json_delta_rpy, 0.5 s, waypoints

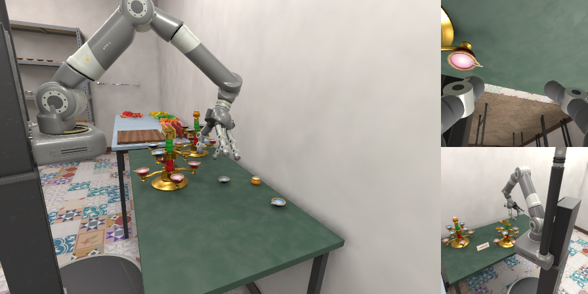R 469 -275 203, -42 -6 -90, 5 -100 4, 67, tips 0 -46 176, 30 125 157, 0 44 178, -30 123 159. Base. Camera -24 -896 455, 64 71 -28, 75 -66 5

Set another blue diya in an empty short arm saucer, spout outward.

{"arm": {"position": {"x": 51.5, "y": -57.3, "z": -39.1}, "rotation": {"roll": 0.4, "pitch": -5.6, "yaw": 48.2}, "grip": 0.45, "thumb": {"thumb_x": 0.0, "thumb_y": -0.3, "thumb_z": 0.0}, "index": {"index_x": 0.0, "index_y": -0.5, "index_z": 0.4}, "middle": {"middle_x": 0.0, "middle_y": 0.3, "middle_z": 0.0}, "ring": {"ring_x": 0.0, "ring_y": 2.5, "ring_z": -2.5}}}
